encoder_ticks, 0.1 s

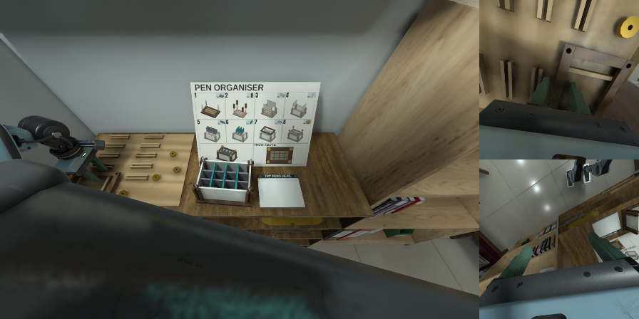R joints 18 120 29 130 -50 90 -132, 290 -321 359, 0 0 -100, 0 100 0, 110. L joints 71 95 -79 99 -91 64 -70, 316 593 29, -1 0 -100, -96 -27 1, 38. Torso joints 470. Base. Head 15 53. Camera 142 19 541, 58 15 -80, 26 -97 0
2250,3413,2378,3527,1485,3071,545,110,2852,3132,1147,3178,1014,2776,1251,38,470,0,0,2048,2217,2655

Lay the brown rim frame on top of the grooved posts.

2250,3413,2378,3526,1485,3071,545,110,2852,3132,1147,3179,1014,2776,1251,0,470,0,0,2048,2217,2655
